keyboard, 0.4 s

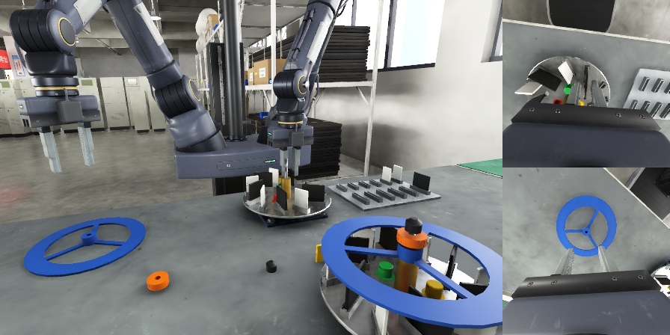R -341 124 499, 0 100 0, 59 0 80, 46. L 97 218 706, 0 100 0, 95 0 30, 19. Base. Camera 296, -1 28 96, 100 3 0

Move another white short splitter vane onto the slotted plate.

L> r22
